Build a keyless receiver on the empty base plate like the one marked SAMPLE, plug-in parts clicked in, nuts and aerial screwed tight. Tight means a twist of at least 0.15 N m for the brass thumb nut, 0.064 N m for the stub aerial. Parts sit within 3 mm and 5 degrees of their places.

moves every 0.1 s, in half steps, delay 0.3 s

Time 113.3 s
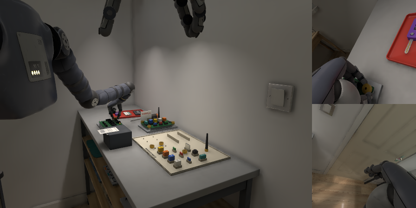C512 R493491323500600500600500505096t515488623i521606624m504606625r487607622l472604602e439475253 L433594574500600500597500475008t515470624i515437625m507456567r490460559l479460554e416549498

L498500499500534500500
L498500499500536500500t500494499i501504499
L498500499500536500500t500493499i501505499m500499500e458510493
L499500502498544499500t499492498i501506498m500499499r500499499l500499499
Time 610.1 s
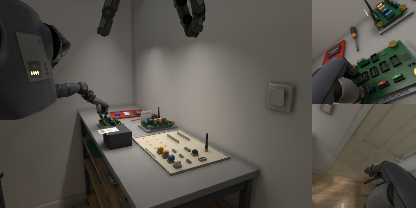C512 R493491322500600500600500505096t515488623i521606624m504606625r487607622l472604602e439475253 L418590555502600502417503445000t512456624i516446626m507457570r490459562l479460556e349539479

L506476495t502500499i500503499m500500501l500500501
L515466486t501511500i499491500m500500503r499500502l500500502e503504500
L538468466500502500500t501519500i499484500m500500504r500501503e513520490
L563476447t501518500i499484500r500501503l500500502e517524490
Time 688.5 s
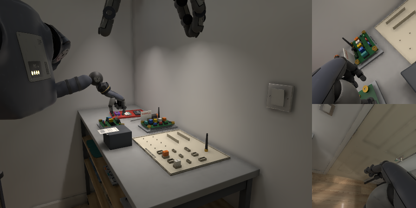C512 R493491323500600500600500505096t515488623i521606624m504606625r487607622l472604602e439475253 L449576524500600501410500456023t515480624i515427626m506457574r490460566l478460559e357544481

L563498410
L563500410
L565502411
L565502411
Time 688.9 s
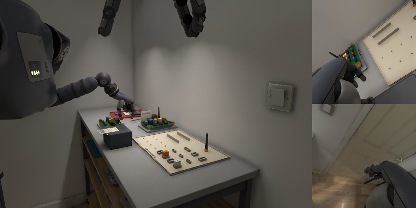C512 R493491323500600500600500505096t515488623i521606624m504606625r487607622l472604602e439475253 L463575504500600500410500456022t515479624i515427626m506457574r490459566l479461560e366551481

L563502410
L563504410
L563506410
L562508409
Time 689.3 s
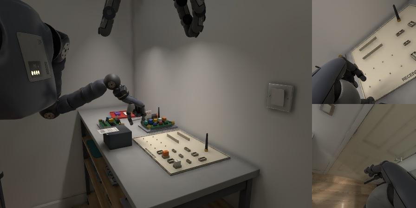C512 R493491323500600500600500505096t515488623i521606624m504606625r487607622l472604602e439475253 L476576487500600501410500456022t515479624i515427626m506457574r490459566l479461560e378557481

L562508409
L563510410
L563512410
L562514411
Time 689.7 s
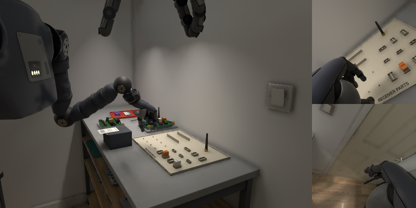C512 R493491323500600500600500505096t515488623i521606624m504606625r487607622l472604602e439475253 L492577464500600501410500456022t515479624i515427626m506457574r490459566l479461560e401566473

L562518411e568506446
L561524413e568496466
L556530419e564488485
L542534441498498499500e545488497
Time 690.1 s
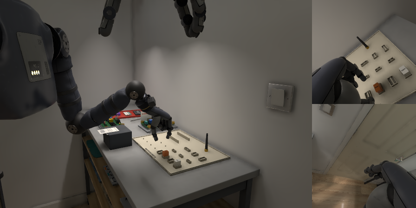C512 R493491323500600500600500505096t515488623i521606624m504606625r487607622l472604602e439475253 L506580445500600501410500456022t515479624i515427626m506457574r490459566l479461560e418569460

L525534464e522494494
L509522484
hold
hold
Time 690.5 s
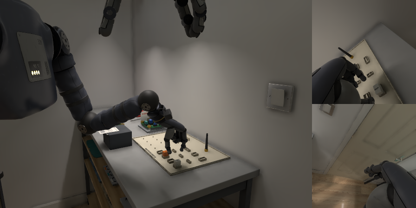C512 R493491323500600500600500505096t515488623i521606624m504606625r487607622l472604602e439475253 L516588431500600501410500455022t515479624i515427626m506457574r490459566l479461560e428567458

hold
hold
L502504501
L502518501
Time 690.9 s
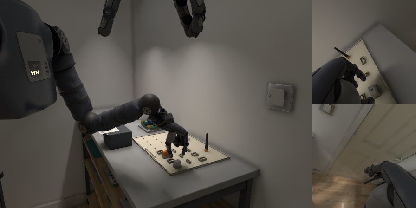C512 R493491323500600500600500505096t515488623i521606624m504606625r487607622l472604602e439475253 L516588431500600500410500456022t515479624i515427626m506457574r490459566l479461560e428567458

L499534502499502502500
L499532502
L499522502
L500512500
hold
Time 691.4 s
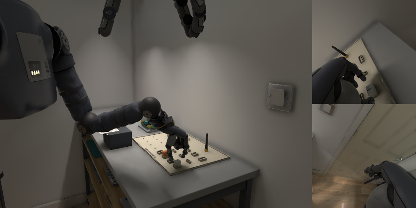C512 R493491323500600500600500505096t515488623i521606624m504606625r487607622l472604602e439475253 L516593431499600500410499456022t515479624i515427626m506457574r490459566l479461560e426568458

hold
Lt500496500i499506499
Lt500495500i499507499
Li500506500
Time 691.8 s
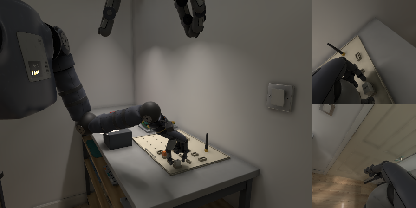C512 R493491323500600500600500505096t515488623i521606624m504606625r487607622l472604602e439475253 L516596431499600500410499456022t515479624i515427626m506457574r490459566l479461560e425568458

Lt500496500i500505500
Lt500496500i500505500
Lt500496500i500506500
Lt500496500i501505500
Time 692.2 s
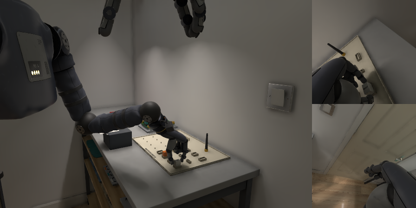C512 R493491323500600500600500505096t515488623i521606624m504606625r487607622l472604602e439475253 L516596431500600500410499456014t515474624i515434626m506457574r490459566l479461560e425568458

Lt500498500i500500499
Lt501489497i502513496m500500499r500500499l500500499
Lt502476491i504525490m500500497r500500497l500500497
Lt504467486i507533485l501500497
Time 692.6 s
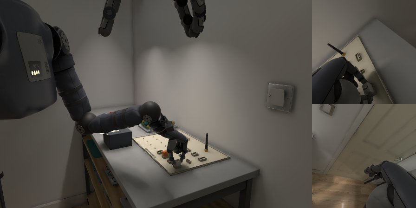C512 R493491323500600500600500505096t515488623i521606624m504606625r487607622l472604602e439475253 L516595431500600500410499456009t515471625i515437626m506457574r490459566l479461560e425568458

Li506532484m500500497r500500497
Lm500500497r500500497l501499497
Lm500500497
Li506532484m500500497r500500497l500500498
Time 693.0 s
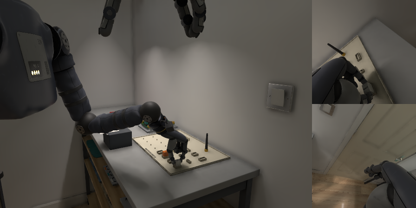C512 R493491323500600500600500505096t515488623i521606624m504606625r487607622l472604602e439475253 L516596431500600500410499456006t515469624i515439625m506456571r490460563l479461557e425568458

L500496500m500500497r500500497l500500498
L499478502
L494458508m500500497r500499498l500499498
L480444530
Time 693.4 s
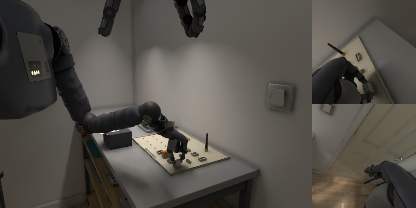C512 R493491323500600500600500505096t515488623i521606624m504606625r487607622l472604602e439475253 L516595431500600500410499456006t515469624i516438625m507456568r490460560l479461554e425568458

L462440554
L448448571m500499498r499499499l500499499
L443460582e452490567
L441470588
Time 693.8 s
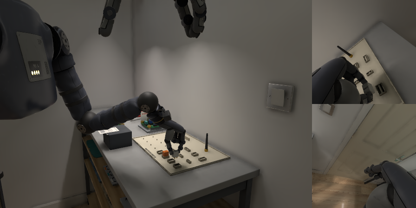C512 R493491322500600500600500505096t515488623i521606624m504606625r487607622l472604602e439475253 L512584437500600500410500456006t515469624i515439625m507456565r491459558l479460552e424567462

L441476588r500499499l500499499
L439482587
L438484589
L438486589
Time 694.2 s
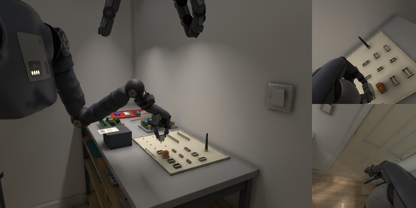C512 R493491323500600500600500505096t515488623i521606624m504606625r487607622l472604602e439475253 L499577456500600499410500456007t515469624i515439625m507455563r490458557l478459551e411564477

L438490589
L438494589
L440494590
L440496590
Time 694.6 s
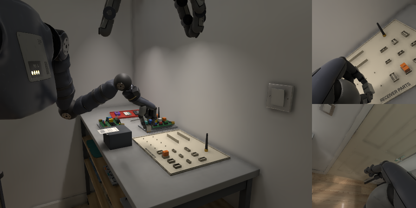C512 R493491323500600500600500505096t515488623i521606624m504606625r487607622l472604602e439475253 L485574475500600499410499456007t515469624i515439625m507455563r490457556l478458551e392557488

L438498589
L437500590501500498500
L438502591
L438504591
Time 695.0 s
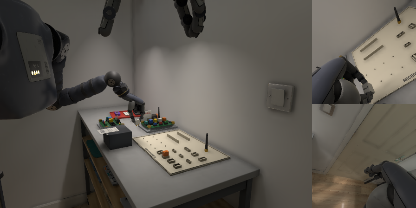C512 R493491323500600500600500505096t515488623i521606624m504606625r487607622l472604602e439475253 L471573495500600499410499457007t515469624i515439625m507455563r490457556l478458551e372547491

L437506590
L438508589
L440512590
L440516590
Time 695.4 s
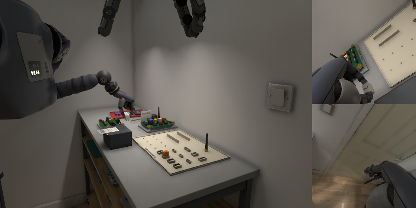C512 R493491323500600500600500505096t515488623i521606624m504606625r487607622l472604602e439475253 L457574515500600499410500457007t515469624i515439625m507455563r490457556l478458551e358540488

L439520587e490502487
L440526585e500512487
L445534579e502504497
L459540557
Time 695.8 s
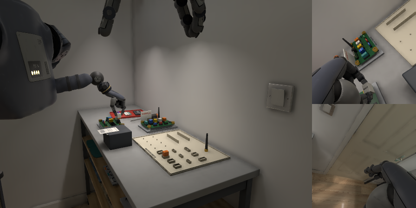C512 R493491323500600500600500505096t515488623i521606624m504606625r487607622l472604602e439475253 L445576532500600499410500457007t515469624i515439625m507455563r490457556l478458551e352536487

L476540535
L489526514
hold
hold
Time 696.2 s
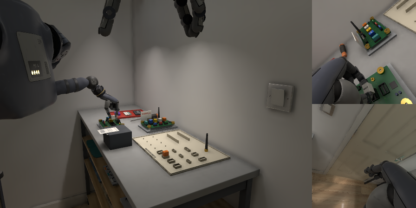C512 R493491323500600500600500505096t515488623i521606624m504606625r487607622l472604602e439475253 L434585547500600499410500457007t515469624i515439625m507455563r490457556l478458551e353537485

hold
L501506498499502502500
L500512500496504502500
L500510500
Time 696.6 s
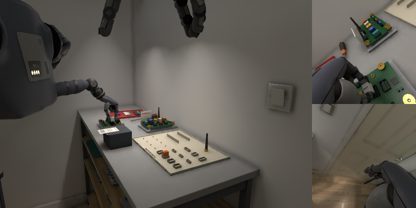C512 R493491323500600500600500505096t515488623i521606624m504606625r487607622l472604602e439475253 L433586548500600500410500457007t515469624i515439625m507455563r490457556l478458551e353538485

L500506500
hold
L500500500
hold
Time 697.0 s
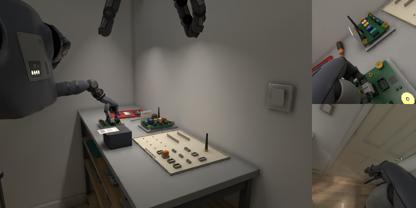C512 R493491323500600500600500505096t515488623i521606624m504606625r487607622l472604602e439475253 L433588547499600498409499458007t515469624i515439625m507455563r490457556l478458551e354538486

hold
hold
L500502500
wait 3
L500498500
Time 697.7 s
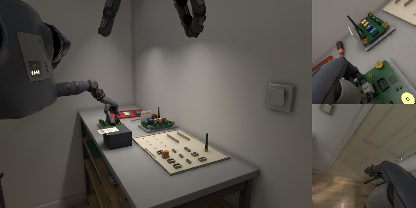C512 R493491323500600500600500505096t515488623i521606624m504606625r487607622l472604602e439475253 L433589547500600498409499458007t515469624i515439625m507455563r490457556l478458551e354538486

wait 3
L499500502501498498500t504467485i507534483
L499502502502498497500
L498506499
L498508499502500497500
L498508499
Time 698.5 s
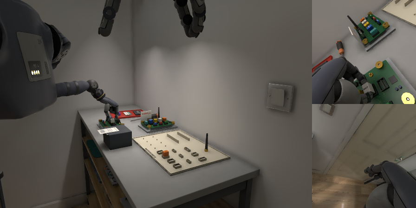C512 R493491323500600500600500505096t515488623i521606624m504606625r487607622l472604602e439475253 L433589548500600498409500457007t515469624i515439625m507455563r490457556l478458551e354538485

L498510499
hold
hold
hold
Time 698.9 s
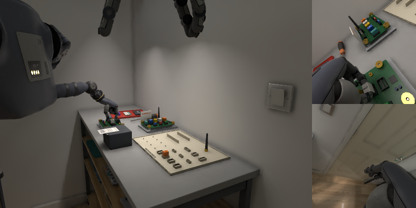C512 R493491322500600500600500505096t515488623i521606624m504606625r487607622l472604602e439475253 L433590547502600500410502457007t515469624i515438625m507455563r490457556l478458551e353539484

L497510500t504465483i507536481
L497512500498498503500t504464483
L497516500
L497518500
L496520499
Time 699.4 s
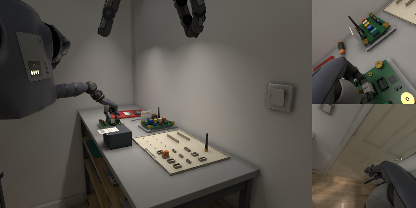C512 R493491322500600500600500505096t515488623i521606624m504606625r487607622l472604602e439475253 L433590547502600500410502457006t515468624i516438625m507455563r490457556l478458551e353539484

L496522499498500499500
L496522499
hold
hold
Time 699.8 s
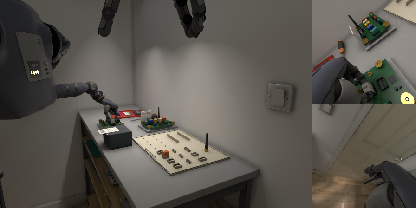C512 R493491322500600500600500505096t515488623i521606624m504606625r487607622l472604602e439475253 L433590547502600500410502457006t515468624i516438625m507455563r490457556l478458551e354540483

L496522499t505464482i507538479
L496526499t505463481i508539478
L494528501
L494528501t505463481
hold
